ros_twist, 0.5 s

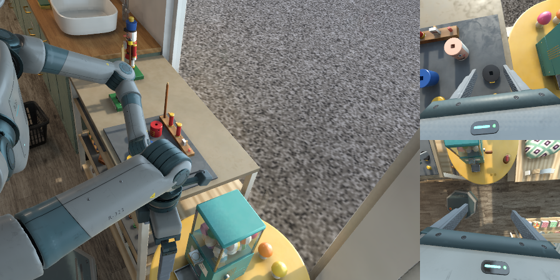R 408 -497 482, 0 0 -100, 0 -100 0, 128. L 601 34 55, 49 11 -87, 21 -98 -1, 78. Base. Camera 284 -872 1168, 35 66 -67, 93 -33 16

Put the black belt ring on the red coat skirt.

right_twist: {linear: {x: 0.000, y: 0.001, z: 0.000}, angular: {x: 0.00, y: 0.00, z: 0.00}}
right_gripper: {position: 0.128}
left_twist: {linear: {x: 0.000, y: 0.000, z: -0.008}, angular: {x: 0.00, y: 0.00, z: 0.00}}
left_gripper: {position: 0.078}
cmd_vel: {linear: {x: 0.000, y: 0.000}, angular: {z: 0.000}}
